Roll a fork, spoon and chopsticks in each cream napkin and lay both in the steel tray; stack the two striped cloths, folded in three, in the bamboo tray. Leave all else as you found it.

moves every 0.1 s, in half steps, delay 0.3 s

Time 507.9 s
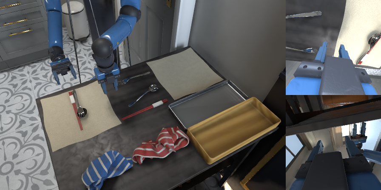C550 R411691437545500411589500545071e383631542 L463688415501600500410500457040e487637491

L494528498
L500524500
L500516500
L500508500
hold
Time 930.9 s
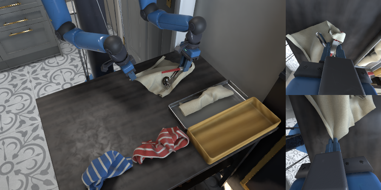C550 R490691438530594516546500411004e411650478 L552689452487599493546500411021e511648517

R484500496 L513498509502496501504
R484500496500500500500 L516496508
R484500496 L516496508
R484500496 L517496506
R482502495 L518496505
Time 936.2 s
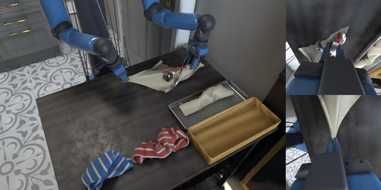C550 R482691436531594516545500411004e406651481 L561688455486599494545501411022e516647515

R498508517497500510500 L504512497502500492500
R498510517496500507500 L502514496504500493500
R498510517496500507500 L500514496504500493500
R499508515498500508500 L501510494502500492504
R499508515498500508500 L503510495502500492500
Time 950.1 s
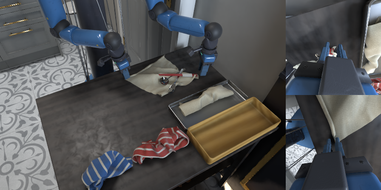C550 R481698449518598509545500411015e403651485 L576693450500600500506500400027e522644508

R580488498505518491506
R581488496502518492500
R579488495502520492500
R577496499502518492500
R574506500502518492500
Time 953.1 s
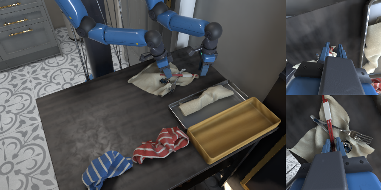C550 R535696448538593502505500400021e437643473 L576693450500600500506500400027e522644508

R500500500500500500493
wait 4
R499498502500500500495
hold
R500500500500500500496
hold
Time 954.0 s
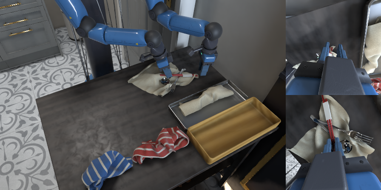C550 R535696448538593502505500400014e437643473 L576693450500600500506500400027e522644508

hold
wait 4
L488504501500500500504
L478508500500500500509
L476508499
L478508500500502500500
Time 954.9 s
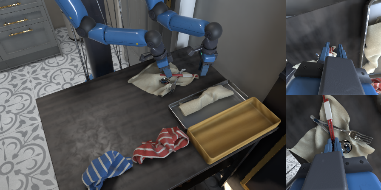C550 R535696448538593502505500400010e437643473 L576693450500600500506500400027e522644508

L484512501
L493514501
L498514499
L500514500
L500510500
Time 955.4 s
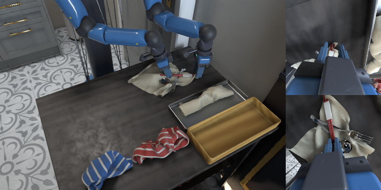C550 R535696448538593502505500400010e437643473 L570696450500600500505500400036e518645510

hold
hold
hold
L500500500500500500497
hold
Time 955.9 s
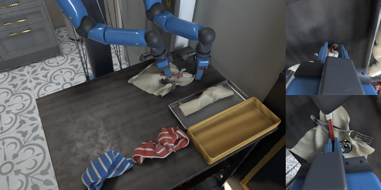C550 R535696448538593502505500400010e437643473 L570699450500600500505500400036e518645510

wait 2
L500498500500500500497
hold
L500500500500500500497
hold
L499500502500500500497
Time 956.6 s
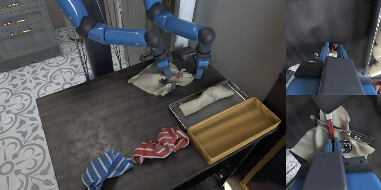C550 R535696448538593502505500400010e437643473 L570699450500600500505500400030e518645510

hold
L500498500500500500497
hold
L500500500500500500497
hold
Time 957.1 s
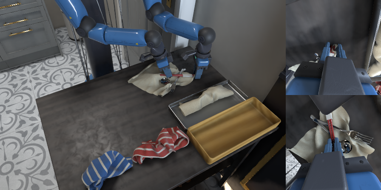C550 R535696448538593502505500400010e437643473 L570699450500600500505500400021e518645510

L500500500500500500497
hold
L498498499500500500497
hold
hold
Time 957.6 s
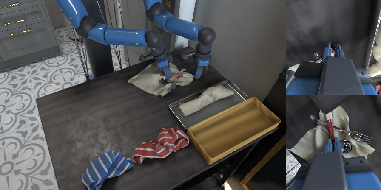C550 R535696448538593502505500400010e437643473 L570699450500600500505500400016e518645510

L500500500498500499496
L500500500498500499509
L499500502500500500500
hold
hold
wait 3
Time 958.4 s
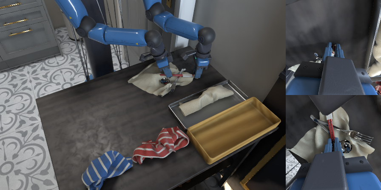C550 R535696448538593502505500400010e437643473 L570699450500600500505500400015e518645511

hold
L504498500
L511498501
L513500500
L516500499
L518498500
L520498501
L521498499
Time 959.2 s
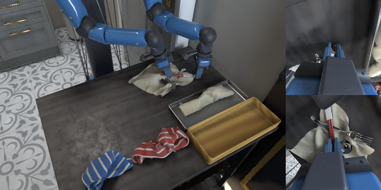C550 R536695448538592502505500400010e438642473 L571699450499600500505500400016e519645510

L518498500
L518498500
L516498499
L512498499
L504498500500500500497
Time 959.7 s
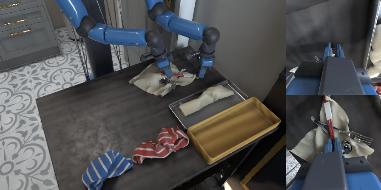C550 R536695448539592502505500400010e438642473 L574699450499600500505500400016e521644509

L502498501
hold
hold
L500500500500500500497
hold
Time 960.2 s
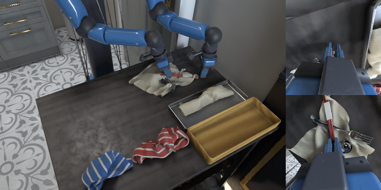C550 R535696448538593502505500400010e437643473 L577699450500600500505500400012e522643508

L500498500500500500497
hold
hold
hold
hold
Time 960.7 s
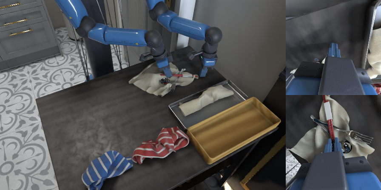C550 R535696448538593502505500400010e437643473 L577699450500600500505500400000e522643508

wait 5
L497494501500500500514
L495488502500500500526
L492486503
L489486503
L488490501
L487496503503500499500
L486500502
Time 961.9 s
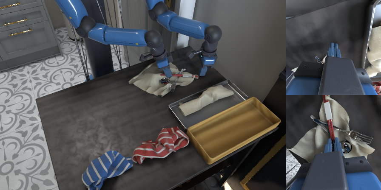C550 R535696448538593502505500400010e437643473 L576697451500600500505500400000e522644509

L486502502503500499500
L486502502504500500500
L488502501
L493506501
L495508502
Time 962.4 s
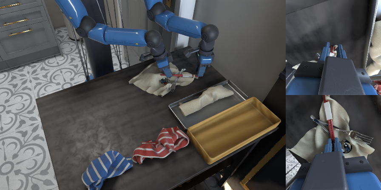C550 R535696448538593502505500400010e437643473 L572696451500600502505502400026e519645510

L497510501
L500512500
L500512500
L500508500
L500506500
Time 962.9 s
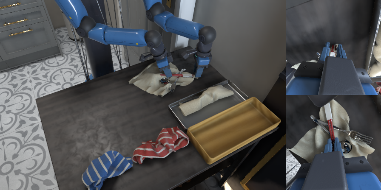C550 R535696448538593502505500400010e437643473 L570698451500600503505503400026e518645510

hold
hold
hold
L500500500
L500504500
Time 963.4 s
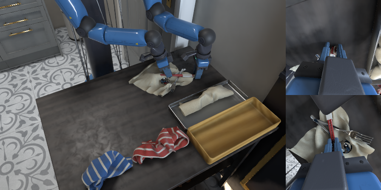C550 R535696448538593502505500400010e437643473 L570700451500600503505503400026e518645510

L499510502
L499512502
L499516502
hold
L499514502
hold
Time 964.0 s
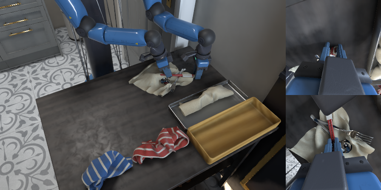C550 R535695448538593502505500400010e437643473 L570701451500600502505502400026e518645510

hold
hold
R501500498
R496500498
R494500499
R494502499
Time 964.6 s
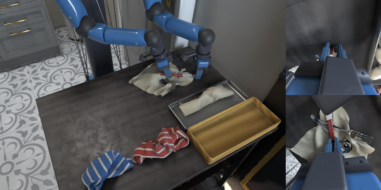C550 R535695448538593502505500400010e437643473 L570701451500600502505502400026e518645510

R494502499
R492500498
R492500498
R494502499
R495502497
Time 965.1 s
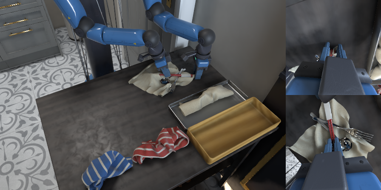C550 R533695448538593502505500400010e436643474 L570701451500600502505502400026e518645510

R493502496
R492502498
R494502499
R494502499
R492502498
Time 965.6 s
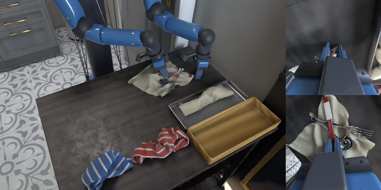C550 R530695448538592502505500400010e434644474 L570701451500600502505502400026e518645510

R494502499
hold
hold
hold
hold
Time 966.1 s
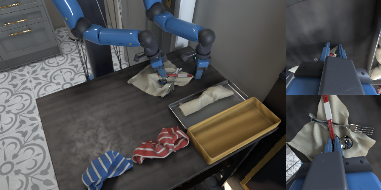C550 R528695448538592502505500400010e432645475 L570701451500600502505502400026e518645510

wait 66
R501502498500500500506
hold
R501500498500500500510
R501500498502500501503
hold
L499512502
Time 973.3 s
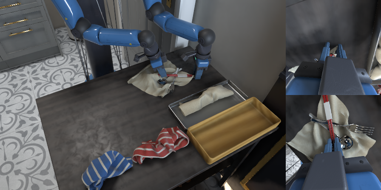C550 R528695448538592502505500400010e431645475 L570701451500600502505502400026e518645510

R501496498 L499508502
R498490499500500500504 L499502502502498501500
R494484499499500502500 L497496501499496502500
R487482498 L496488500
R480484499499498506500 L491484500500498500500
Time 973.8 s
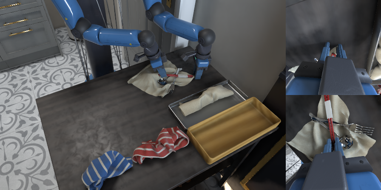C550 R528695448538592502505501400013e431645474 L570701451500600502505502400026e518645510

R469492500498494513500 L480486499498498499500
R461496498497492519500 L471494499
R453502496497490523500 L465498498
R450504497497490523500 L463498497
R448506496496490525500 L461500498
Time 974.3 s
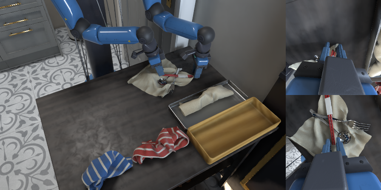C550 R524691447533594502507500400020e430646475 L568698451500600501508501400026e517646511

R448504496496490525500 L462500496
R450504497497490523500 L465500498
R454506497498492521500 L470500498
R463510497499494515500 L479500498
R471514499498496508500 L488500501
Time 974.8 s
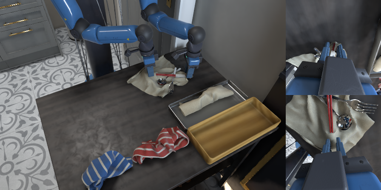C550 R510692446511599501516499401020e430646475 L558698450500600501508501400026e512647514

R479514498
R483512498
R489508499
R496504500
hold
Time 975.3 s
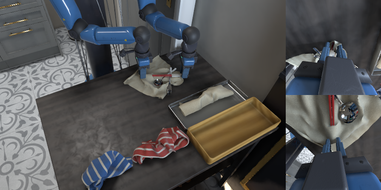C550 R501695446500600500521500402020e427647475 L553698450500600501508501400026e510648516

hold
R500500500500502500503
R504498502500508500500
R508494502500514500504 L503498499
R513494502500516500500 L504496500
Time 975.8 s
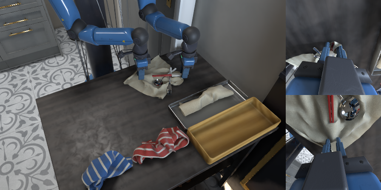C550 R499696445500600500521500402020e426647476 L553698450500600501508501400026e510648516

R515494501500514500500 L504496500
R515498501500510500500 L504496500
R513502502500506500500 L504496500498500499500
R511506501 L502498501
R506508501
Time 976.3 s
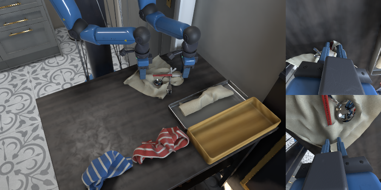C550 R502695446500600500510500401024e428646475 L554697450500600501508501400026e510648515

R502508501
R500508500
R500508500
R500508500
R500506500
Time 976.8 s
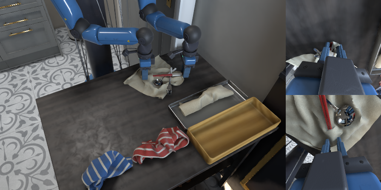C550 R504696446500600500507500400024e430646475 L555697450500600500508500400026e510648516

hold
hold
hold
R500500500500500500497
hold
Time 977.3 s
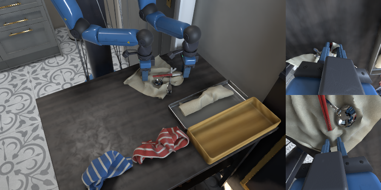C550 R504698446500600500508500400024e430646475 L555697450500600500508500400026e510648516

R500500500500500500497
R500500500500500500497
R500500500500500500497
hold
R500498500500500500497
R500498500500500500497
R500500500500500500497
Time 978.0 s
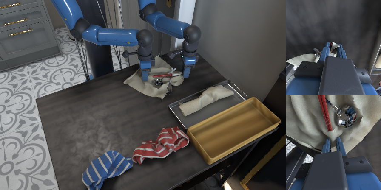C550 R504698446500600500508500400021e430646475 L555697450500600500508500400026e510648516

R498500499500500500497
hold
R499500502500500500497
hold
R500500500500500500497
